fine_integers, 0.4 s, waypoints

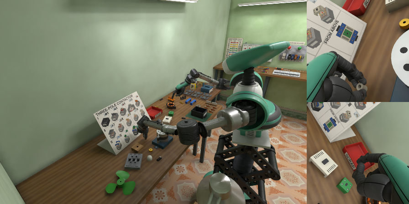R 492 -168 999, 0 -1 -100, 94 34 0, 0, tips 33 78 94, 29 110 121, 5 40 64, -10 37 58, -22 37 55. L 613 218 837, 0 -1 -100, -60 80 0, 6, tips 15 -35 124, 24 -54 126, 7 -57 125, -10 -43 56, -22 -42 51. Base. Camera 112 1028 1578, 42 -79 -44, -89 -45 -4
49235,-16781,99883,17986,25693,-114,0,3316,7818,9427,2917,11014,12138,536,4004,6415,-977,3736,5832,-2212,3716,5461,61294,21755,83681,9909,-29744,100,591,1460,-3470,12432,2369,-5429,12587,662,-5692,12493,-1046,-4288,5606,-2198,-4187,5106,0,0,0

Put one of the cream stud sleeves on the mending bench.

49235,-16775,99917,17985,25693,-111,0,3314,7832,9407,2923,11028,12133,534,4004,6428,-982,3723,5819,-2196,3719,5452,61351,21712,82120,9931,-29751,104,0,1593,-4334,12196,2230,-4874,12384,642,-5323,12324,-1066,-4310,5572,-2157,-4186,5106,0,-10,-2
